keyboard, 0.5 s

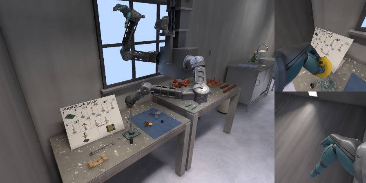R -95 -85 1048, -31 58 -76, -33 -81 -48, 96, tips 15 -12 123, 21 106 124, 4 106 125, -13 107 122. L -71 532 1060, -10 87 49, 98 1 18, 14, tips 14 -27 124, 15 -67 125, 6 -45 63, -10 -43 55. Base. Camera 851, -1 37 93, 100 3 0

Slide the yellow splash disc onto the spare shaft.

L> a3 f15 w24 q1 x14
